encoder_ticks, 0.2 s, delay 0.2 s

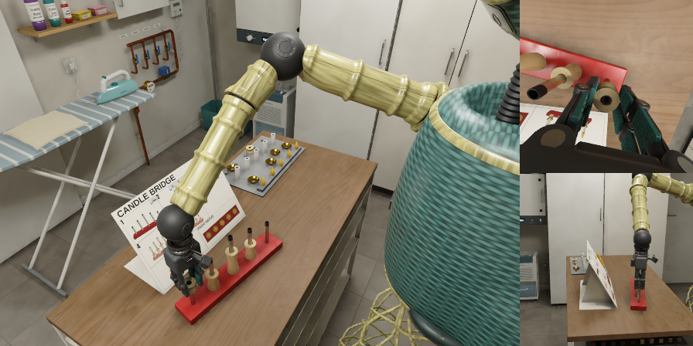R joints 111 -15 51 87 -61 -51 96, 622 308 130, 0 -1 -100, 22 97 -1, 34. Torso joints 803. Base. Camera 142 716 947, 42 -69 -60, -86 -51 -1
3307,1883,2625,3033,1358,1472,3140,34,803,0,0,2048

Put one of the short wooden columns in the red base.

3257,1860,2586,3007,1333,1507,3148,24,804,0,0,2048
